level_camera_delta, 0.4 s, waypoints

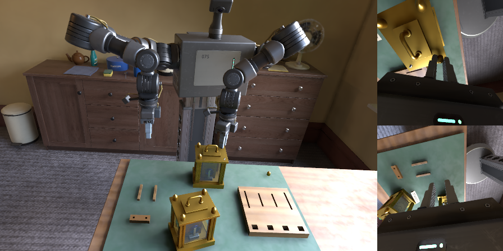R -120 526 835, 0 100 0, -5 0 100, 23. L 185 586 880, 0 100 0, 50 0 87, 15. Base. Camera 765, 3 50 87, 100 -7 0

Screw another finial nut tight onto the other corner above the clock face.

R501500501 L500497500500603500485 B500500500
